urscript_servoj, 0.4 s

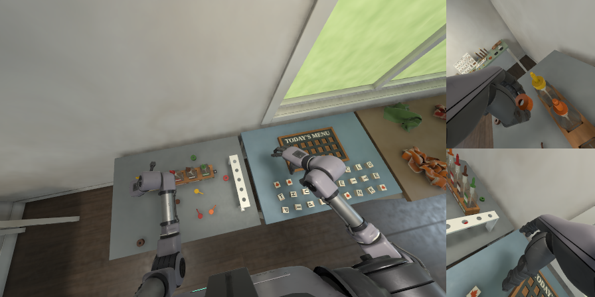R joints -27 41 131 35 -58 1, 350 -330 1092, 0 0 -100, 91 42 0, 96, tips 15 -12 123, 26 105 124, 5 106 125, -16 106 122, -40 102 103. L joints -2 -3 92 -40 -87 87, 394 355 994, 1 0 -100, -8 -100 0, 30, tips 15 -23 124, 22 -68 125, 5 -68 125, -12 -43 56, -28 -41 50. Torso joints 702. Base. Camera 215 -11 1789, 35 -7 -93, -20 -98 0
servoj([-0.4785, 0.7231, 2.2911, 0.6159, -1.0185, 0.0215]) # right
rq_move(0) # right
set_thumb([0.015, -0.012, 0.123]) # right
set_index([0.026, 0.105, 0.124]) # right
set_middle([0.005, 0.106, 0.125]) # right
set_ring([-0.016, 0.106, 0.122]) # right
set_little([-0.040, 0.102, 0.103]) # right
servoj([-0.0295, -0.0577, 1.6056, -0.7027, -1.5181, 1.5110]) # left
rq_move(175) # left
set_thumb([0.015, -0.023, 0.124]) # left
set_index([0.022, -0.068, 0.125]) # left
set_middle([0.005, -0.068, 0.125]) # left
set_ring([-0.012, -0.043, 0.056]) # left
set_little([-0.028, -0.041, 0.050]) # left
set_torso([0.702])
set_base([0.000, 0.000, 0.0000])

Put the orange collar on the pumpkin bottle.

servoj([-0.4829, 0.7266, 2.2922, 0.6175, -1.0153, 0.0244]) # right
servoj([0.2891, -0.1181, 1.3171, -0.7056, -1.8913, 1.9603]) # left
rq_move(214) # left
set_thumb([0.017, -0.043, 0.119]) # left
set_index([0.021, -0.058, 0.122]) # left
set_middle([0.005, -0.059, 0.122]) # left
set_little([-0.027, -0.040, 0.051]) # left
set_base([0.000, 0.000, 0.0001])
